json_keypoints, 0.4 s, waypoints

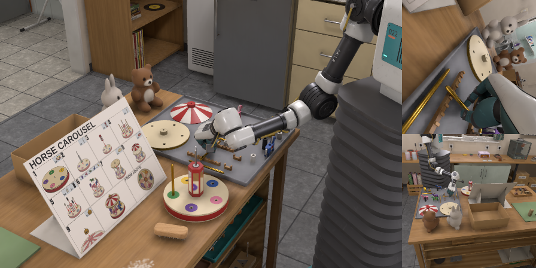R 391 -432 826, -36 -21 -91, 49 -87 0, 0, tips 15 36 125, 16 57 126, 7 44 74, -10 40 66, -21 39 60. Base. Camera 1153 892 1860, -41 -74 -54, -88 48 0
{"arm": {"points": [434.5, -406.9, 935.4, 386.0, -423.3, 826.4, 395.9, -440.6, 826.5], "thumb": [14.7, 36.4, 125.3], "index": [15.9, 57.3, 126.2], "middle": [6.7, 43.8, 73.7], "ring": [-9.9, 40.1, 65.9], "little": [-21.5, 38.9, 59.6]}, "base": [0.0, 0.0, 0.000]}

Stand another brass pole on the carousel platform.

{"arm": {"points": [434.8, -407.4, 945.8, 386.2, -423.6, 836.8, 396.3, -441.3, 836.9], "thumb": [15.7, 49.4, 121.0], "index": [17.2, 46.9, 122.6], "middle": [6.7, 43.8, 71.7], "ring": [-9.9, 40.1, 63.9], "little": [-21.0, 38.8, 57.6]}, "base": [-0.1, 0.0, 0.000]}
